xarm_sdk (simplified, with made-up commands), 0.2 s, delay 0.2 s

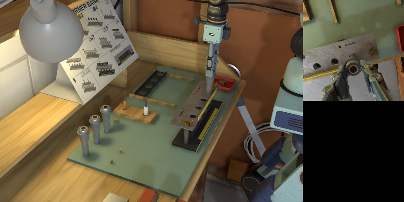R 353 -35 201, 0 0 -100, -1 -100 0, 32. Base. Camera 55 1199 835, 34 -78 -53, -91 -41 2
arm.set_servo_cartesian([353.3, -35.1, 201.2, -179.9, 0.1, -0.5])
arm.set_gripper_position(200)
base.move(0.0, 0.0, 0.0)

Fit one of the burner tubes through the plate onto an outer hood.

arm.set_servo_cartesian([353.4, -34.7, 194.2, -179.9, 0.1, -0.5])
arm.set_gripper_position(0)
base.move(-0.1, 0.1, 0.0)
